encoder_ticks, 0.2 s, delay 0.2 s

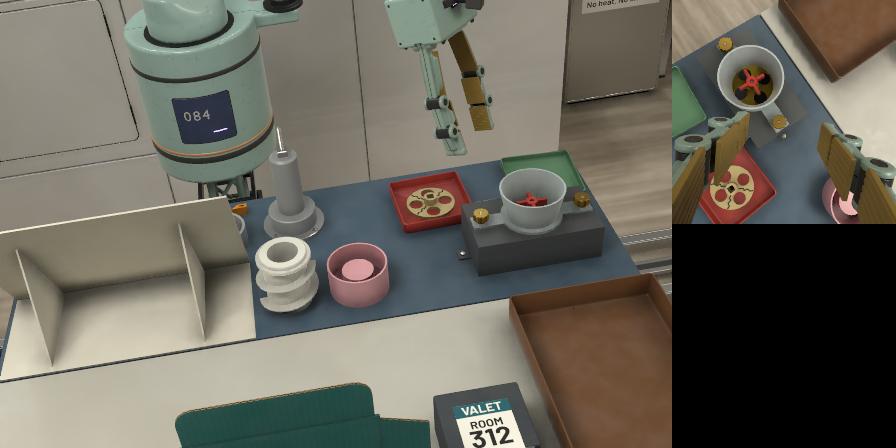R joints -36 29 116 0 15 -12, 654 458 249, 27 20 -94, 73 -68 7, 80. Torso joints 156. Camera 1817 169 1037, -78 4 -63, 13 99 -10
1635,2381,3371,2048,2218,1915,80,156

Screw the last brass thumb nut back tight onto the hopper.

1634,2350,3436,2023,2110,2075,81,156
